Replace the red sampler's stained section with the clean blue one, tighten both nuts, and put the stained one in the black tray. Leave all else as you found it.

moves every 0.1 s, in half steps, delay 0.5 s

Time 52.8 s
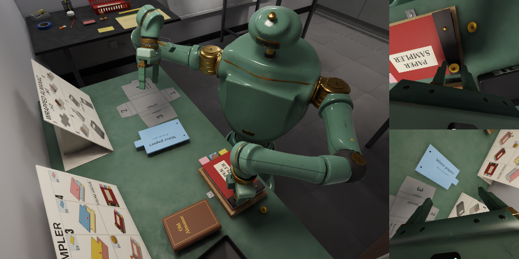C548 R455632423491591459479458412110e438630494 L531678336500600499499499400033e602638338

L502498500500620500500
L500498500500622500500
L500498500500622500500
L500500500500620500500
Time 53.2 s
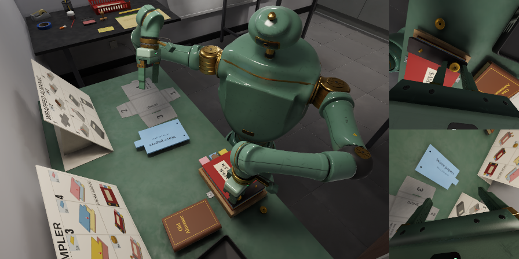C548 R455632423491591459479458412110e438630494 L531678337500600500421500438032e603632338

L500498500500620500500
L502498500500622500500
L500498500500622500500
L500500500502622500500
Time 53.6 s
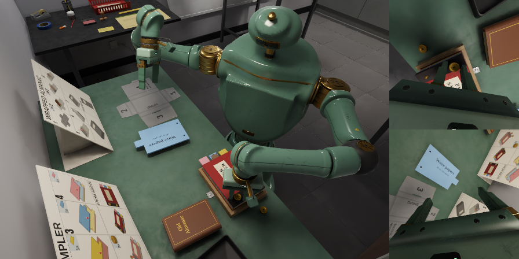C548 R455632423491591459479458412110e438630494 L531678337500600500403500523031e604627338

L500500500502622500500
L502498500500622502500e502494500
L502498502500622502500
L502500502500622500500
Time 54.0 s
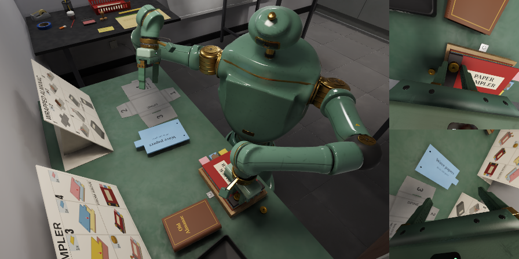C548 R455632423491591459479458412110e438630494 L531678337500600500457500590031e603623339

L500498500500622500500
L500498500500620500500
L500498500500620500500
L500500500500622500500
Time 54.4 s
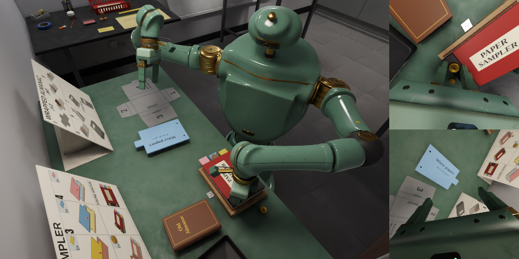C548 R455632423491591459479458412110e438630494 L531678336500600500533500594031e603620339

L500498500500606500482
L502498502500522500500
L502498502500432500500
L502500502500386500500
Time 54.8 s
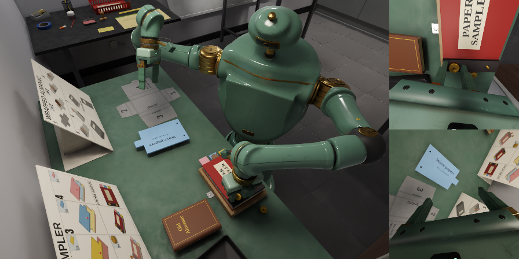C548 R455632423491591459479458412110e438630494 L531679336500600500597500523031e603617340

L502500502500378500500
L502500502500378500500
L502500502500378500500
L502500502500378500500
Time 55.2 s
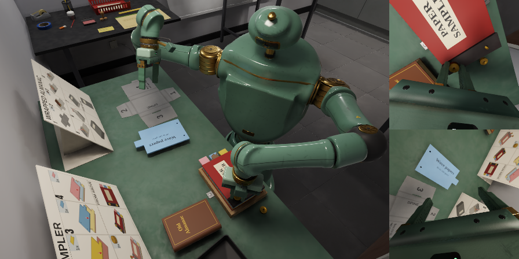C548 R455632423491591459479458412110e438630494 L531678336500600500598500481023e603615340

L502500502500378500500
L502500502500378500500e499520496
L502500502500378500500
L502500502500378500500
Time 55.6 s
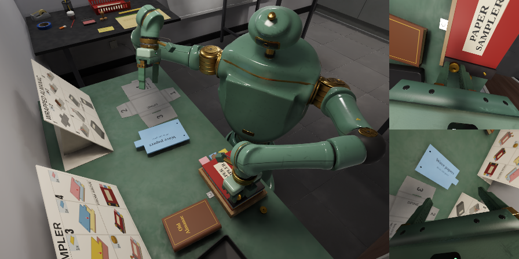C548 R455632423491591459479458412110e438630494 L531678336500600500577500564023e603617340

L502500502500378500500
L502500502500378500500
L502500502500378500500
L502500502500378500500
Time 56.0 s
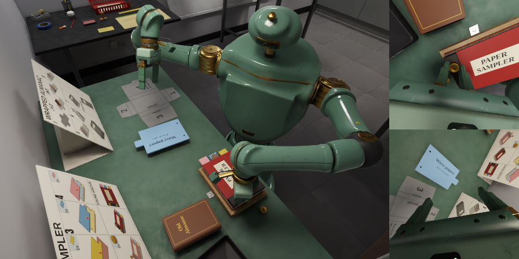C548 R455632423491591459479458412110e438630494 L531678336500600500497500600023e603620339

L501500504500378500500
L501500504500380500500e496526497
L501500504500380500500
L499500504500378500500
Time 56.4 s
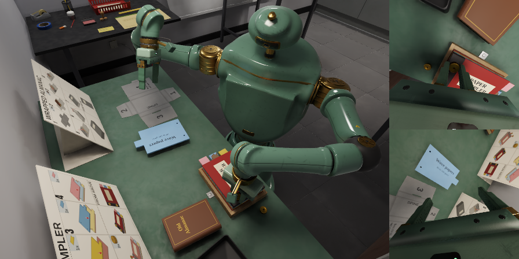C548 R455632423491591459479458412110e438630494 L531678336500600500420500560023e603624339

L499500504500378500500
L499500504500378500500
L499500504500378500500
L499500504500380500500
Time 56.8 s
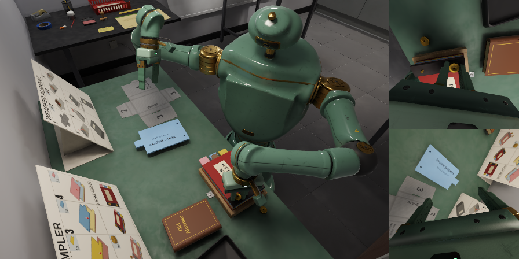C548 R455632423491591459479458412110e438630494 L531678336500600500403500476023e603628338

L501500504500388500500
L499500504500428500500
hold
hold
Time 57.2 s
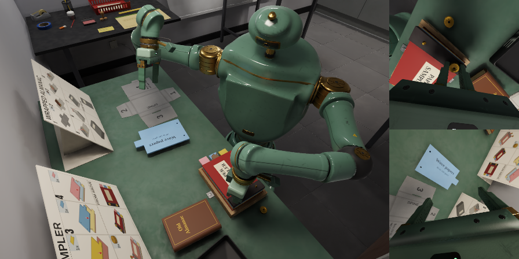C548 R455632423491591459479458412110e438630494 L531678336500600500459500409023e603633338

hold
L499500504500550500510e500500500
L499500504500600500508
L500500502500622502500
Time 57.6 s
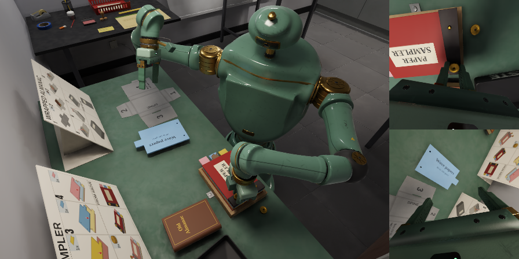C548 R455632423491591459479458412110e438630495 L531678336500600500523500403023e602637338

L502498500502622502500
L502498498500620500500
L500498498500622500500
L500498500500622500500
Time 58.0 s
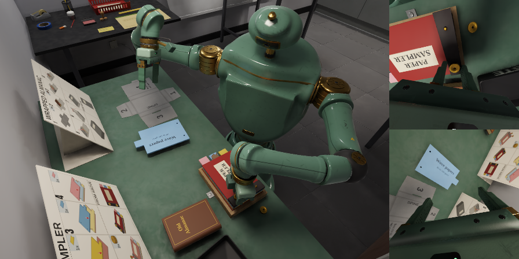C548 R455632423491591459479458412110e438630494 L531678336500600500510500401033e602637338

L500498500500622500500
L502498500500622502500
L500498502500622502500
L500498500500622500500
